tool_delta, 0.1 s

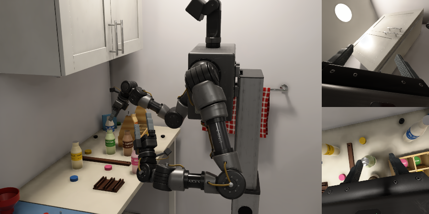R -282 617 1941, -49 86 11, 23 0 97, 70. L -79 444 1330, -14 -77 63, -44 62 66, 110. Base. Camera 824, 0 28 96, 100 1 0

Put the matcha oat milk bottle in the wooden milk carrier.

R498463513504500493500 L500500500 B500500500
